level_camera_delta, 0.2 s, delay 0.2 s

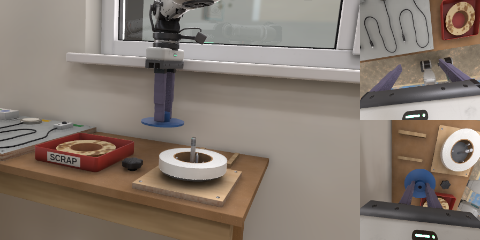R -34 145 832, 0 100 0, -37 0 -93, 35. L -475 73 732, 0 100 0, 93 0 -37, 128. Base. Camera 253, 1 18 98, 100 -6 0

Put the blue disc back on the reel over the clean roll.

R530454431500500500490 L500500500 B500500500
